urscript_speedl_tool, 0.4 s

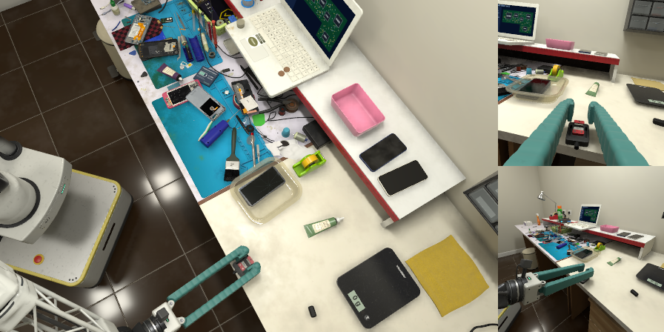R 9 1122 118, 76 30 57, 60 -1 -80, 33. Camera 1179, 1 93 36, 100 -1 0

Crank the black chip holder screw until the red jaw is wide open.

speedl(in_tool([-0.025, 0.001, 0.046, -0.01, 0.00, 0.02]), a=5)
rq_move(211)
